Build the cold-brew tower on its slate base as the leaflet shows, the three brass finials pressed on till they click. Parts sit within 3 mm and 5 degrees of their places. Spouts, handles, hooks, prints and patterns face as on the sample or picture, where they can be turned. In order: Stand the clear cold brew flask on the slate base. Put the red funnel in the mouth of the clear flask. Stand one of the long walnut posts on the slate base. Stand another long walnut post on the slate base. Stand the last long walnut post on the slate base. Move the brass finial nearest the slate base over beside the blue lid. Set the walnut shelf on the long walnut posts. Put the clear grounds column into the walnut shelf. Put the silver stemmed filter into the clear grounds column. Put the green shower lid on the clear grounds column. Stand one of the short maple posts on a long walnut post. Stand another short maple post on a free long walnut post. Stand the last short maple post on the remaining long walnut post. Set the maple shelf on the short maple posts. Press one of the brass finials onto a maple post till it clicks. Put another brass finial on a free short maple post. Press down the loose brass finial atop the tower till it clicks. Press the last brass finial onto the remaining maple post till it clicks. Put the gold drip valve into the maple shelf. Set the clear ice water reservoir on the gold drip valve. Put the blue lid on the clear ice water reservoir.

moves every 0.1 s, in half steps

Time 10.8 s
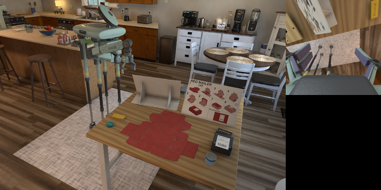C527 R470651657500600500435500424120e389620683

R500500500500500500460
R508498502500500500460
R522492505500500500460
R544486508500500500460
R566478513500500500460
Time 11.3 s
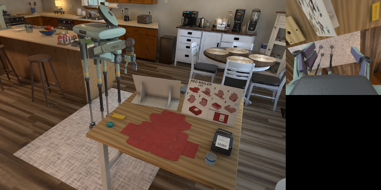C527 R477649659500600500435500424096e393619682

R580474516500500500461
R583474515
R568478514
R547484510
R527492505
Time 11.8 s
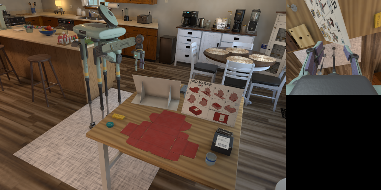C527 R495643662500600500435500424062e411613678

hold
hold
hold
R500500500
hold
B501502502
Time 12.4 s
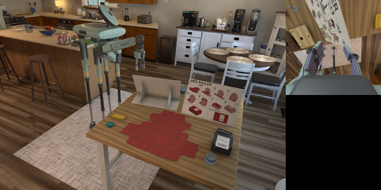C527 R495643662500600500435500424062e412613678

B503506506
B505510510
R502500501 B508514514
B510518517
B511522521
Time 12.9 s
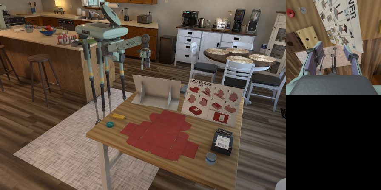C527 R509643670500600500439500421062e423613682

B512525524
B514528528
B516531531
B517534533
B518536535
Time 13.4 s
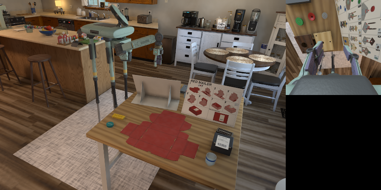C527 R539643693500600500449500414062e451613694

B519539538
B520540540
B520542541
B521544543
B521544543
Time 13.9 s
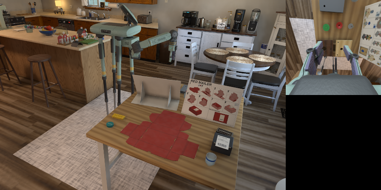C527 R576643730500600500463500407062e488613716

B522544543
B522544543
B522545545
B521544544
B521544543
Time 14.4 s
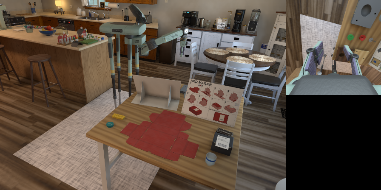C527 R608643774500600500479500402062e524613746

B521542540
B521541540
B519538538
B517536535
B517534533
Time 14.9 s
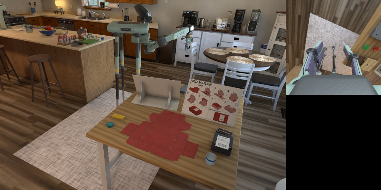C527 R630643816500600500493500400062e551613777

B516531531
B514527527
B512524524
B511521520
B509518517
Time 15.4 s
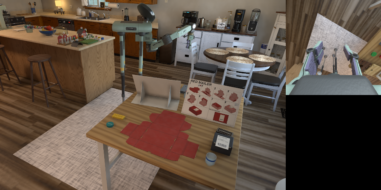C527 R641643846500600500502500400062e567613801

B507514514
B505509510
B503505506
hold
hold
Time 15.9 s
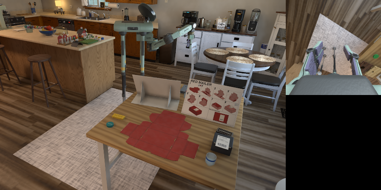C527 R643643854500600500505500400062e572613809

hold
hold
hold
hold
B501501498
B503503496
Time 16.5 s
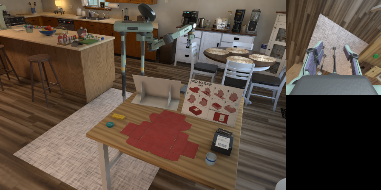C527 R643643853500600500505500400062e572613808

B505505494
B507507491
B509509488
B512511485
B514513483
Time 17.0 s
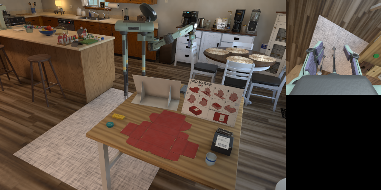C527 R647643851500600500500500400062e573613809

B515515480
B517517478
B519518476
B521520473
B523522470
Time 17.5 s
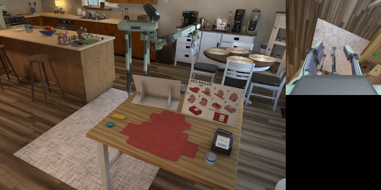C527 R654643845500600500491500400062e576613810

B525524468
B526525466
B528526465
B529528463
B532530460
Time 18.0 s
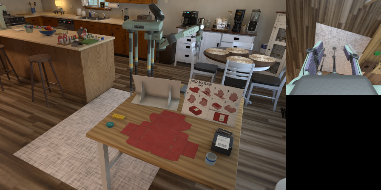C527 R663643836500600500478500402062e582613812

B533531458
B535533455
B536534454
B538534453
B540536450
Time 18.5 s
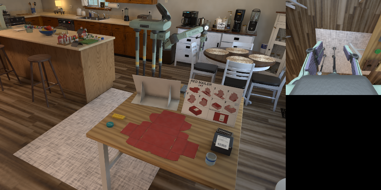C527 R673643822500600500461500408062e588613813

B540537449
B541538449
B543539447
B544540445
B545541443
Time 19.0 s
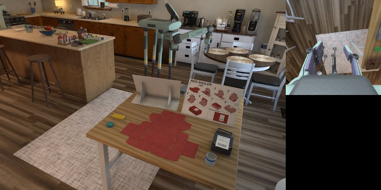C527 R682643804500600500443500418062e597613812

B544540444
B546542442
B546542442
B547543442
B548543441
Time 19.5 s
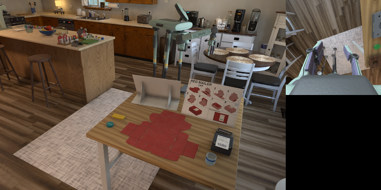C527 R687643783500600500427500432062e605613809

B547543441
B548543440
B549544439
B549544439
B549544439
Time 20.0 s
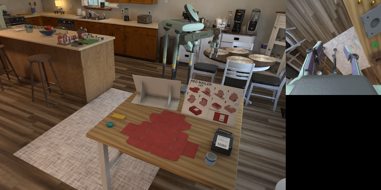C527 R687643760500600500413500451062e613613805

B548544440
B548544440
B547542441
B547542441
B546542442
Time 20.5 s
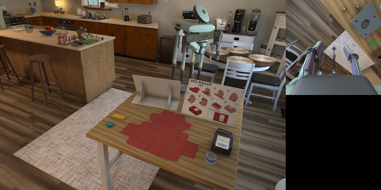C527 R681643739500600500404500472062e620613798

B546542443
B545541444
B545541444
B544540444
B543539446
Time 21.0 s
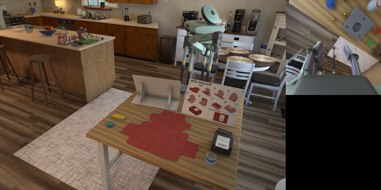C527 R672643720500600500400500493062e625613791

B542539447
B540537450
B540537449
B538534452
B536533454
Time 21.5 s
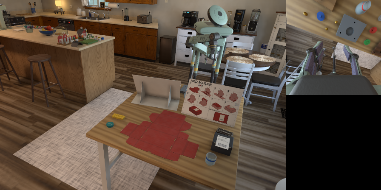C527 R661643705500600500401500512062e628613784

B536533455
B533532458
B533531459
B531529461
B530528462
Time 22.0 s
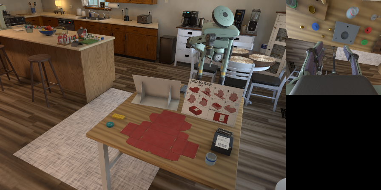C527 R649643694500600500404500527062e629613777

B527526465
B526524467
B524522470
B521521472
B519519475
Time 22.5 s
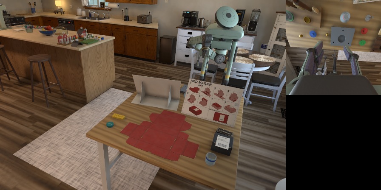C527 R640643688500600500408500539062e630613773

B518517477
B516516479
B514514482
B512512484
B510510487
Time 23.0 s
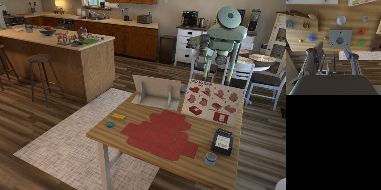C527 R634643685500600500411500545062e630613770

B508508489
B506506492
B504504495
hold
hold
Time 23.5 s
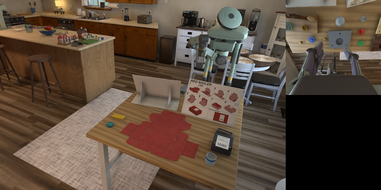C527 R632643684500600500412500547062e630613768

hold
R491512495
R480528487
R466548479
R452566474500498500500
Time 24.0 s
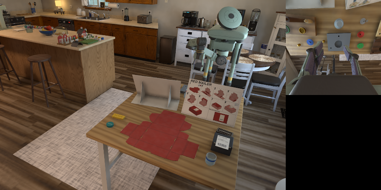C527 R626651681500600500412500547062e628616767

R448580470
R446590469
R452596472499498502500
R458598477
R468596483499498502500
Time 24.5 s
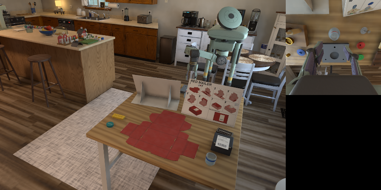C527 R613676674500600501411500545062e624629762

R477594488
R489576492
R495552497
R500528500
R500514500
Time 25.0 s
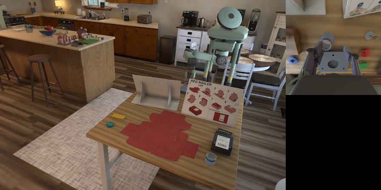C527 R611691672500600500411500545062e622638761

hold
hold
hold
R508490498
R517480493
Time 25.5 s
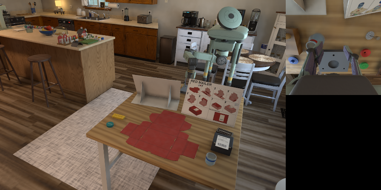C527 R612690672500600500411500545062e622638761

R529472488
R535474485
R534490484
R527510487
R515524492
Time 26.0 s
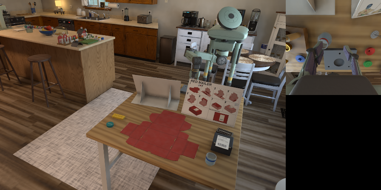C527 R620688668500600500411499545062e622636758

R506526497
R502520501
R499510502
hold
R500500500
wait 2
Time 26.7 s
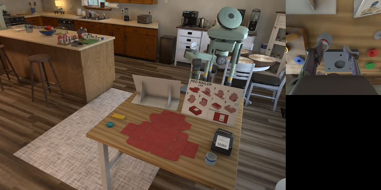C527 R621691668500600500411500545062e622638758

hold
R506492497
R515482492
R526474489
R533472489
R532490488
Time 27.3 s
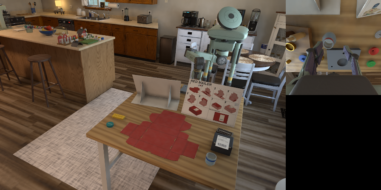C527 R626686666500600500411500545062e623635756

R524512490
R512524495
R505526498
R503518499
R500510500
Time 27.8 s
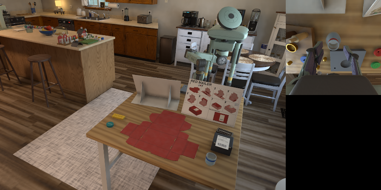C527 R629691664500600500411500545062e623637754

hold
hold
hold
R500516500
R499530502
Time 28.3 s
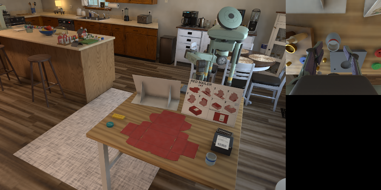C527 R629694664500600500411500545062e623638754

R499536502
R500534500
R500520500
R500506500
hold
R500500500500500500468
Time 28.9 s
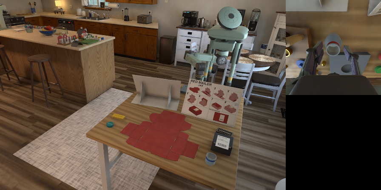C527 R629699665500600500411500545062e622641755

hold
hold
hold
hold
hold
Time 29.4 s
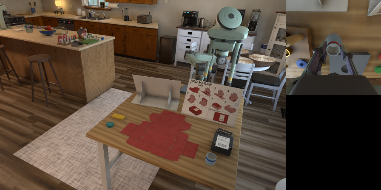C527 R629699665500600500411500545038e622641755

hold
hold
hold
hold
R500486500
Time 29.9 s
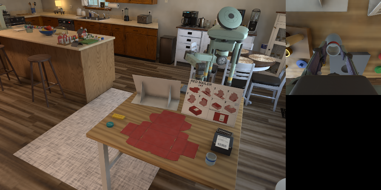C527 R629699665500600500411500545038e622641755

R500472504
R498454520
R500444538
R500448564
R497460582
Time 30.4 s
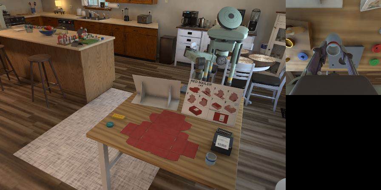C527 R629688673499600500410499545038e622635763

R495472593
R498480597
R497486598e512492595
R497496594e516498593
R498512580e515510581
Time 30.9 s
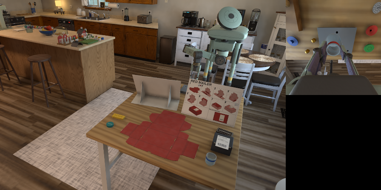C527 R628683699499600500411500545038e625633788

R498528563e512520561
R499536536e506522535
R500532513e501516514
R500520504e500508504
R499510502e500504504
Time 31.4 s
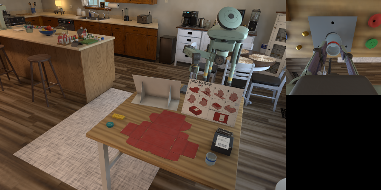C527 R628690708500600500410500545038e626638798

R500504500
hold
hold
R501500498
R504504497
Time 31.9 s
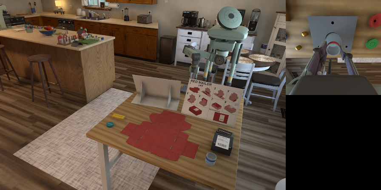C527 R628691708500600500411500545038e626638797

R504506497
R501508498
R500510500
R500510500
R500508500
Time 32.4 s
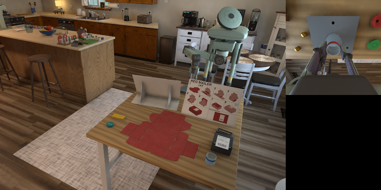C527 R628694707500600500411500545038e626639797

R500508500
R500510500
R500510500
R500508500
R500508500
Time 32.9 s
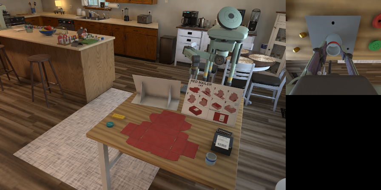C527 R628696707500600500411500545038e626640797

R500510500
R500510500
R500500500
hold
hold
hold
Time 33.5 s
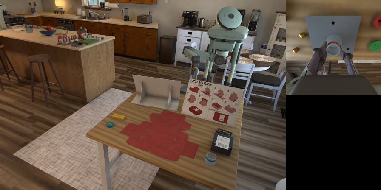C527 R628696707500600500411500545038e626641797

hold
hold
R500500500500500500514
hold
hold
hold
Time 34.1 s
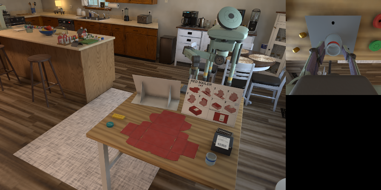C527 R628696707500600500411500545052e626641797

hold
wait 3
R500486500
R498470499
R493456501500504500500
R481450501500508500520
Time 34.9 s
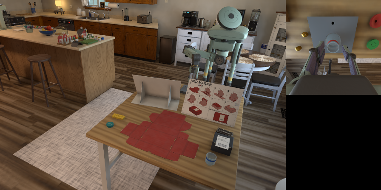C527 R628691707500600500411500546052e626638797

R453464502500516500500
R427486504500520500500
R412508503500524500500
R407522504500526500500
R402530504500528500500
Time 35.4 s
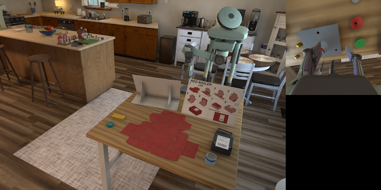C527 R608688708501600500422500562072e626637796

R404534505499526502500
R407538504501526503500
R409546505501528503500
R426554503499526502500
R444560502499522502500
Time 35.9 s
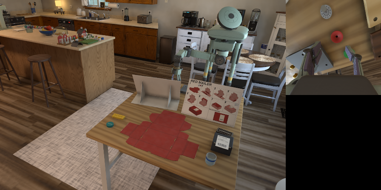C527 R584699710501600500440500580072e624643791

R470554502
R487542500499504502500
R498524499
R501512498
hold
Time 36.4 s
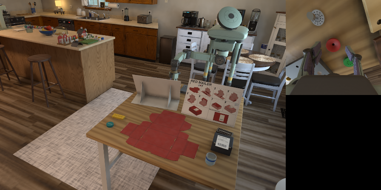C527 R580709710500600500444500583072e623648789

hold
hold
R502512501
R502524501
R502530501
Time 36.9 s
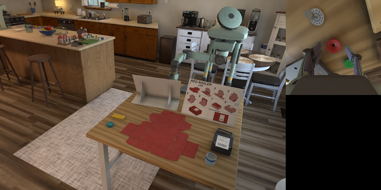C527 R580712710500600500444500583072e623649790

R500526500
R500516500
hold
hold
R500500500500500500468
